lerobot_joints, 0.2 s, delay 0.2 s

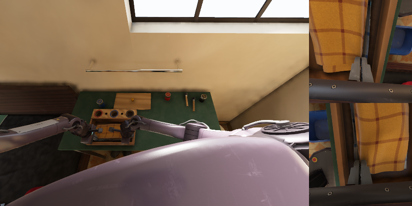R joints 23 1 -63 60 -36 -49 21, 373 113 35, 7 23 -97, 96 -28 1, 2. L joints 65 40 -123 71 -37 -4 18, 430 308 34, 0 0 -100, -96 29 0, 2. Torso joints 937. Base. Camera 121 -16 851, 49 -14 -86, -27 -96 0
{"right_j1.pos": 22.8, "right_j2.pos": 0.9, "right_j3.pos": -63.3, "right_j4.pos": 59.9, "right_j5.pos": -35.6, "right_j6.pos": -48.8, "right_j7.pos": 21.3, "right_grip.pos": 2, "left_j1.pos": 65.0, "left_j2.pos": 40.4, "left_j3.pos": -123.1, "left_j4.pos": 71.0, "left_j5.pos": -37.4, "left_j6.pos": -4.0, "left_j7.pos": 18.0, "left_grip.pos": 2, "t1.pos": 936.6, "forward.pos": 0.0, "left.pos": 0.0, "turn_left.pos": 0.0}

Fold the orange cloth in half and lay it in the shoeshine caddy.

{"right_j1.pos": 22.8, "right_j2.pos": 1.0, "right_j3.pos": -63.2, "right_j4.pos": 59.8, "right_j5.pos": -35.8, "right_j6.pos": -48.8, "right_j7.pos": 21.3, "right_grip.pos": 16, "left_j1.pos": 65.0, "left_j2.pos": 40.3, "left_j3.pos": -123.1, "left_j4.pos": 70.9, "left_j5.pos": -37.6, "left_j6.pos": -4.0, "left_j7.pos": 18.1, "left_grip.pos": 16, "t1.pos": 936.5, "forward.pos": 0.0, "left.pos": 0.0, "turn_left.pos": 0.0}
